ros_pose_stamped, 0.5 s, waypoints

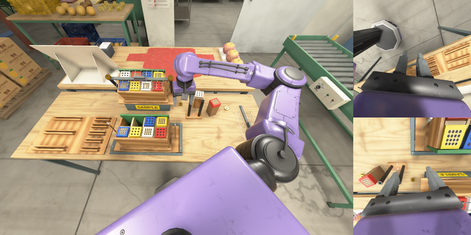R 437 -266 205, 0 1 -100, 37 93 1, 72. L 310 384 322, 0 0 -100, 94 35 0, 26. Base. Head -31 57. Camera 111 -36 666, 47 -28 -83, -51 -86 0
right_pose: {position: {x: 0.4369, y: -0.2662, z: 0.2045}, orientation: {x: 0.188, y: 0.982, z: 0.004, w: 0.001}}
right_gripper: {position: 0.0715}
left_pose: {position: {x: 0.3096, y: 0.3839, z: 0.3223}, orientation: {x: 0.572, y: 0.820, z: -0.001, w: 0.001}}
left_gripper: {position: 0.0259}
base: {forward: 0.0000, left: 0.0000, turn_left: 0.000}
head: {pan: -0.536, tilt: 0.987}

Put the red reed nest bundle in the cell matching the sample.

right_pose: {position: {x: 0.4108, y: -0.4616, z: 0.1859}, orientation: {x: 0.101, y: 0.995, z: 0.002, w: -0.001}}
left_pose: {position: {x: 0.3094, y: 0.3837, z: 0.3224}, orientation: {x: 0.572, y: 0.820, z: 0.000, w: 0.000}}
